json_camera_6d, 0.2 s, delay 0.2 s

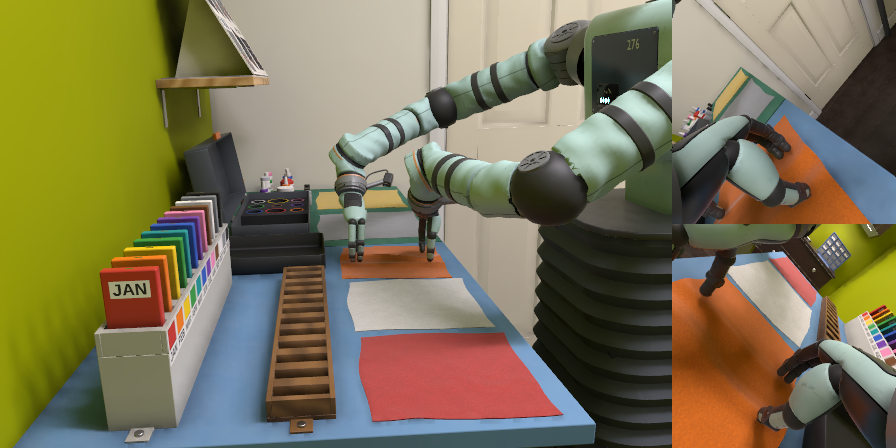R 42 53 1086, 3 97 25, -6 25 -97, 41, tips 13 12 105, 17 66 106, 4 66 105. L 179 52 1076, 2 97 25, -5 25 -97, 42, tips 13 -12 104, 18 -66 105, 4 -67 105. Base. Camera 345, -3 -97 -25
{"right": {"position": [0.042, 0.053, 1.086], "rotation": [0.998, -0.011, -0.065, -0.060, 0.252, -0.966], "gripper": 0.041, "thumb": [0.013, 0.012, 0.105], "index": [0.017, 0.066, 0.106], "middle": [0.004, 0.066, 0.105]}, "left": {"position": [0.179, 0.052, 1.076], "rotation": [0.998, -0.009, -0.058, -0.054, 0.251, -0.967], "gripper": 0.042, "thumb": [0.013, -0.012, 0.104], "index": [0.018, -0.066, 0.105], "middle": [0.004, -0.067, 0.105]}, "base": [0.000, 0.000, 0.000]}

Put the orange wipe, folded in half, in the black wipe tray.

{"right": {"position": [0.043, 0.062, 1.088], "rotation": [0.998, -0.011, -0.064, -0.059, 0.252, -0.966], "gripper": 0.042, "thumb": [0.012, 0.012, 0.105], "index": [0.017, 0.066, 0.106], "middle": [0.004, 0.066, 0.105]}, "left": {"position": [0.179, 0.060, 1.079], "rotation": [0.998, -0.008, -0.058, -0.054, 0.251, -0.966], "gripper": 0.042, "thumb": [0.013, -0.012, 0.104], "index": [0.018, -0.066, 0.106], "middle": [0.004, -0.066, 0.105]}, "base": [0.000, 0.000, 0.000]}
